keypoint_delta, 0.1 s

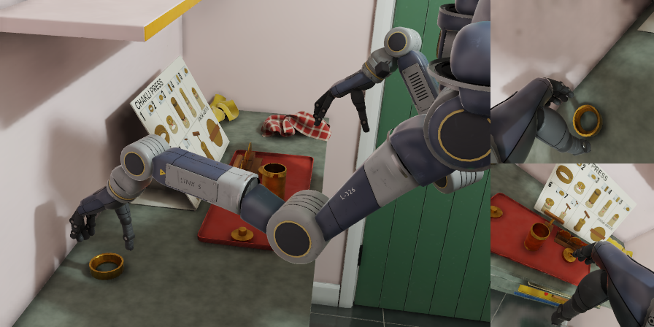R 247 509 1285, 0 100 0, -95 0 33, 96, tips 15 -12 123, 21 106 124, 4 106 125, -13 107 122, -28 104 102. L -253 633 956, 1 100 0, 90 -1 -44, 82, tips 15 2 124, 21 -95 126, 4 -95 125, -12 -96 122, -28 -96 106. Base. Camera 1511, 1 44 90, 100 -3 0

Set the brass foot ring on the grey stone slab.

R500500500501500500501500500 L496512498503500498496499504t500501500i500500500m500500500r500500500l500500500 B500500500
